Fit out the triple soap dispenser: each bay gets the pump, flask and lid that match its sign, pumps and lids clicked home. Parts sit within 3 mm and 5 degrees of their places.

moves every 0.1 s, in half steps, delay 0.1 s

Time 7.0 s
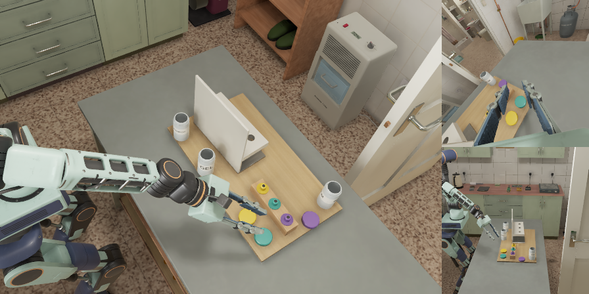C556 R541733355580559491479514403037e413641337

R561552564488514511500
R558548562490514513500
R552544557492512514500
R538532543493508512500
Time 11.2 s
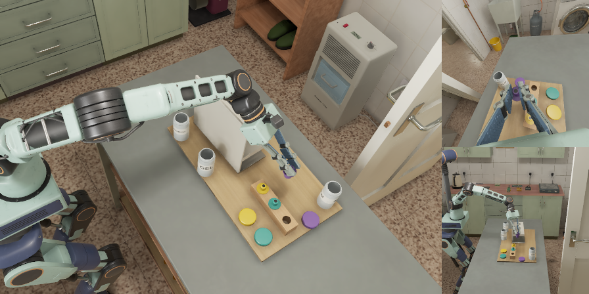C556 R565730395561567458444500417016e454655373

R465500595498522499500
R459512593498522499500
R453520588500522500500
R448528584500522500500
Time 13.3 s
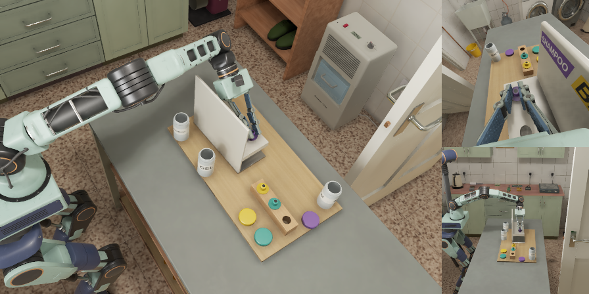C556 R544748434545567440419501441016e463672410

R500506500
R500502500
hold
hold
R500510500
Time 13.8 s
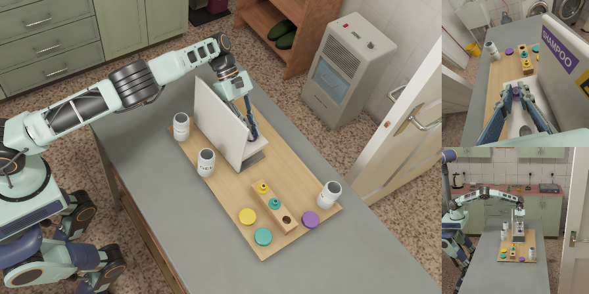C556 R544749434545567440419501441016e463673410

R500522500500500503500
R500528500
R500540500501498506500
R500548500502498507500
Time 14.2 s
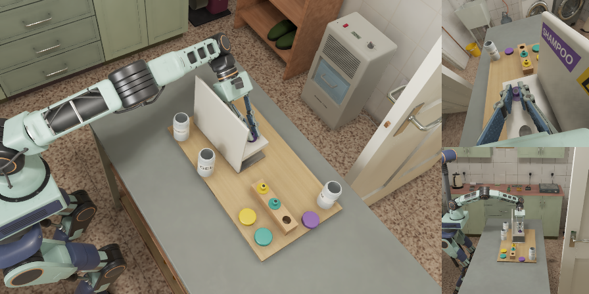C556 R544750434545566440419501441016e464674410

R500554500504500508500
R500556500
hold
hold
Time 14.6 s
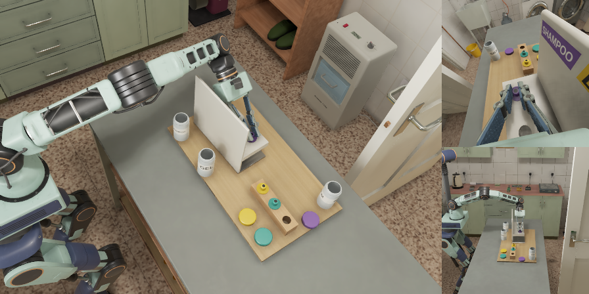C556 R544750435545566440420501441016e464675411

R501556498
R501558498
R501560498
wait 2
R501542498504500508500
R501526498502500507500
R501512498502498504500
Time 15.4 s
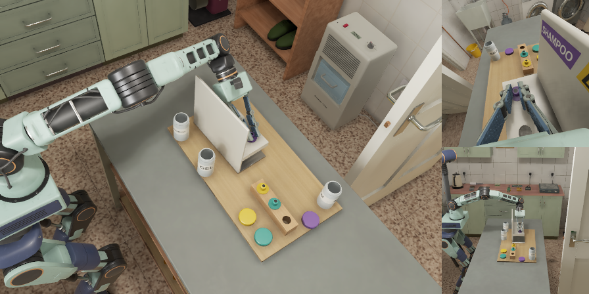C556 R544750435545566440419501441016e464675411

R501500498
R500496500502500501500
hold
hold
R500496500500500500521
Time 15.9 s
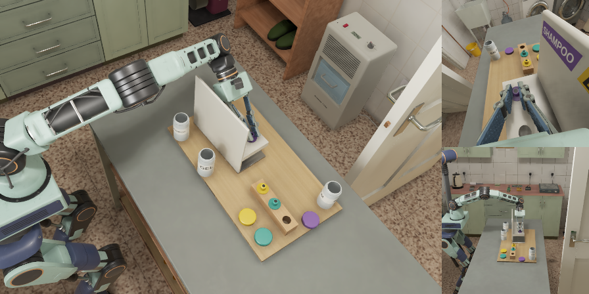C556 R544750435545566440420500440016e463673410

hold
hold
hold
hold
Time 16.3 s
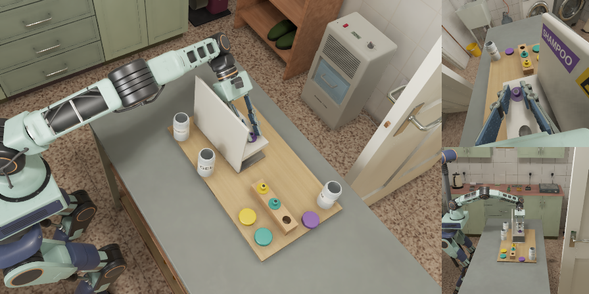C556 R544750435545566440420501440034e463673410

hold
hold
R496492505
R494480508
R494466511
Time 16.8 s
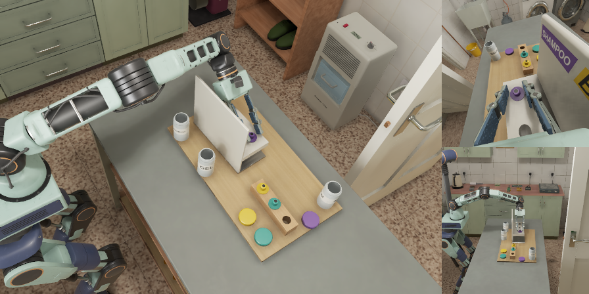C556 R544748435545566440420500440037e463672410

R499458507500496500500
R519452492502490501500
R539448470502484501500e495472458
R551448446500476500500e494462434
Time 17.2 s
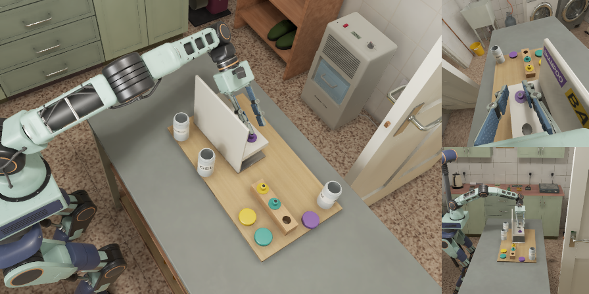C556 R546739435548567443423500436037e461668409

R552452431500472500500
R546458419500468500500
R537468412500466500500
R519484405500466500500
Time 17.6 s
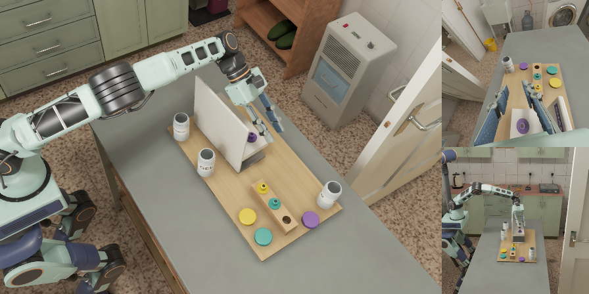C556 R556729419559567454439500421037e458658393

R503502403500466500500
R491524406500468500500
R484542411502468501500e451474410
R482562427502470501500e467494423
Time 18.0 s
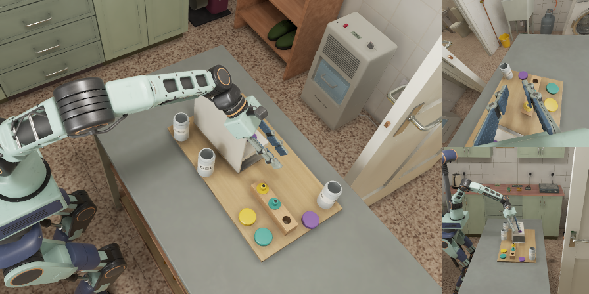C556 R557731398568567470461499408037e448648372

R485576442502474501500e485510439
R493580461502478501500e502522453
R497576472500484500500e513530462
R501552483500490500500e514528476
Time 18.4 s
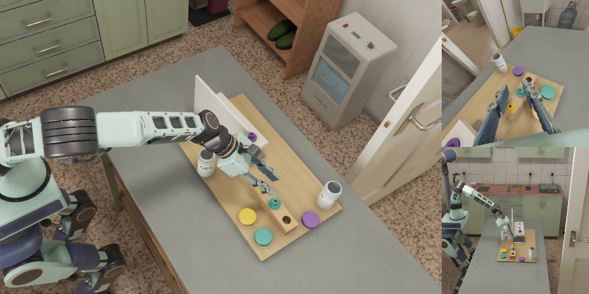C556 R554747386572568485479500402037e443649357

R503532492
R502514497500498500500
hold
hold
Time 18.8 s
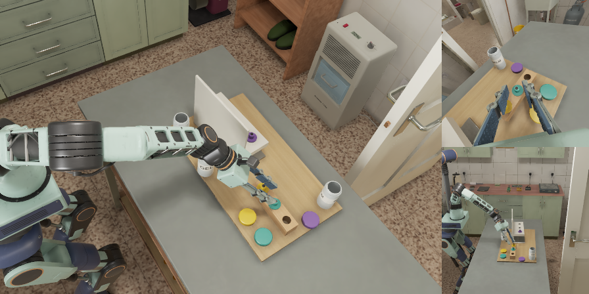C556 R554754385573568487483500402037e446653354

hold
hold
R501500498
hold
R501500498
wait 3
R503506500
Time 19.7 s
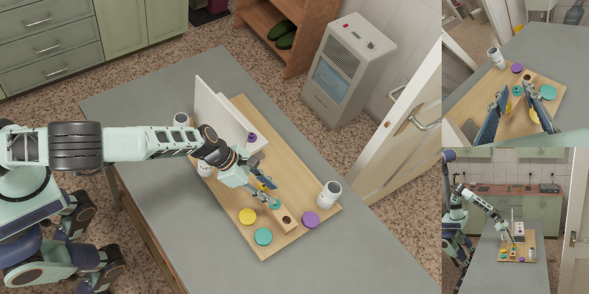C556 R554753385572568487482500402037e446653354

R507514498
R514526498
R518536499
R521540499
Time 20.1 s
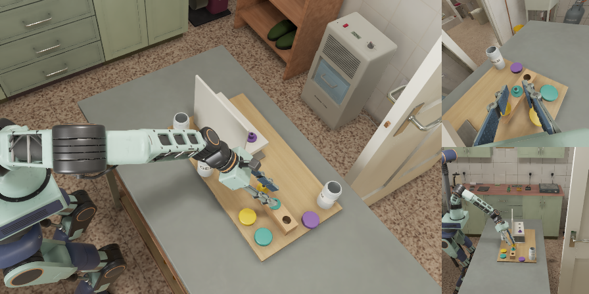C556 R556757384572568487482500402037e448656353

R522538497500500500500
R517530495
R508518499
R503506500
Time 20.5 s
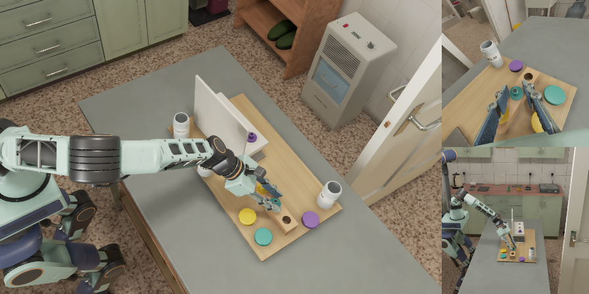C556 R560765384572568487482500402037e453663353

hold
hold
R500500500500500500462
hold
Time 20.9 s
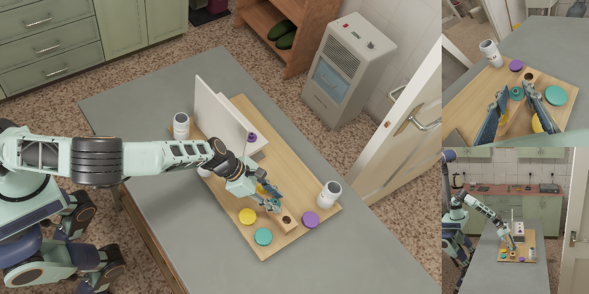C556 R561765384572568487482500402037e454664353

hold
hold
hold
R500502500
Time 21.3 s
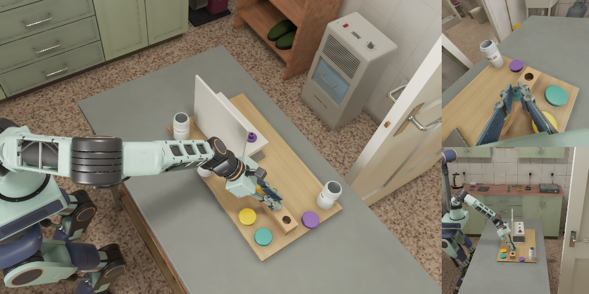C556 R561765384573568487483500402016e453664353

R500496500
R500486500
R500470500
R500456500
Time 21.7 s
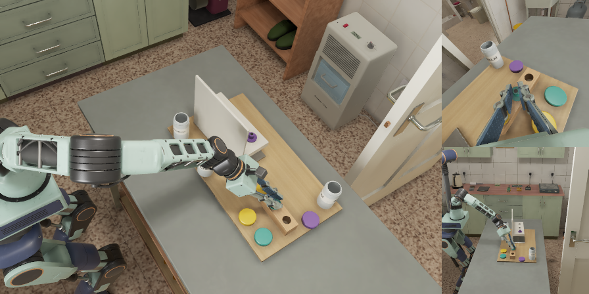C556 R561763384572568487482500402016e453663353

R498446503e478468508
R495436509500502500500e476464511
R491428521500504500500e473456522
R485416534499506502500e472450532
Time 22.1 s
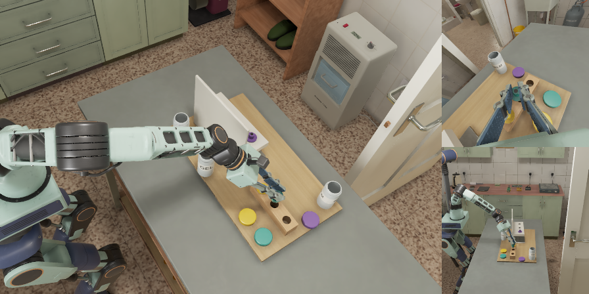C556 R560751385572568486481500402016e448655355

R483414550499508502500e476456540
R488420567500512500500
R492434581500514500500
R493450592500516500500
